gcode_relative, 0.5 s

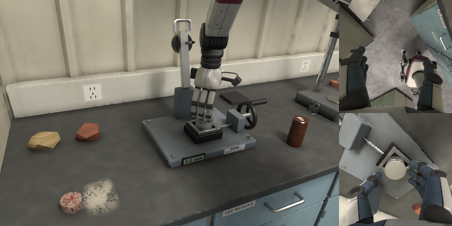R 480 -410 126, 0 0 -100, 0 100 0, 61, tips 0 -41 145, 23 38 147, 0 38 146, -23 38 147. L 548 368 202, -1 0 -100, 0 -100 0, 126, tips 0 76 145, 23 -74 147, 0 -74 147, -23 -74 147. Camera 323 326 503, 31 -83 -47, -93 -37 3

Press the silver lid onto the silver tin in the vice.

T1 G91 G1 X0.0 Y0.0 Z0.0 A0.0 B0.0 C0.0 S24.1
T1 M100 (thumb) 0.0 11.8 0.1
T1 M100 (index) 0.0 -8.5 0.1
T1 M100 (middle) 0.0 -8.5 0.1
T1 M100 (ring) 0.0 -8.5 0.1
